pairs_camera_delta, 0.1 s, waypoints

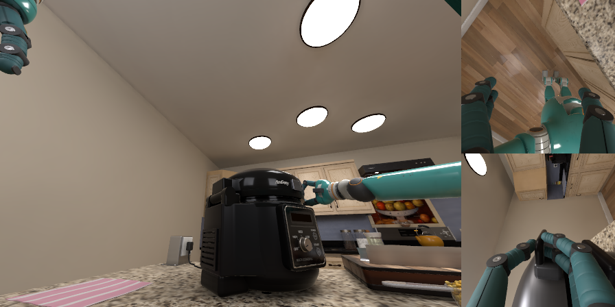R 300 173 665, -40 28 87, -9 94 -34, 4, tips 0 -9 145, 12 13 147, -12 10 144. L -340 -128 163, 0 88 -48, 90 21 38, 126, tips 0 75 145, 12 -74 147, -12 -74 147. Camera 1052, 0 -88 48

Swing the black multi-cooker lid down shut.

R: position x=+1 y=+0 z=+0 rotation rx=-0.7 ry=-0.1 rz=+0.1 grip=-4 thumb thumb_x=+0 thumb_y=+19 thumb_z=-10 index index_x=+0 index_y=-11 index_z=-5 middle middle_x=+0 middle_y=-1 middle_z=-1 | L: position x=+1 y=-1 z=+1 rotation rx=+0.0 ry=+0.0 rz=+0.0
